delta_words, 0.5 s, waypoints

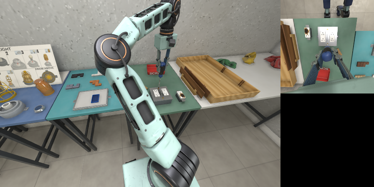R 130 329 542, 3 100 -2, -91 2 -42, 31. Base. Camera 550, 0 71 70, 100 0 0

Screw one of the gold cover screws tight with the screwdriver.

R left 1 up 3 near 1 ccw 28 close 30
